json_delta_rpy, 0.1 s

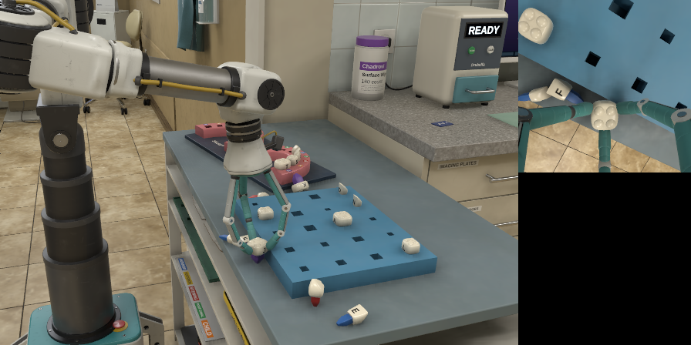R 336 -504 42, 10 -6 -99, -1 -100 6, 30, tips 0 -22 198, 19 11 199, -18 10 199. Base. Camera 66 -1328 527, 29 88 -37, 95 -31 2

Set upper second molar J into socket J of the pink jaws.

{"arm": {"position": {"x": 2.6, "y": 9.7, "z": 14.5}, "grip": 0.08}}
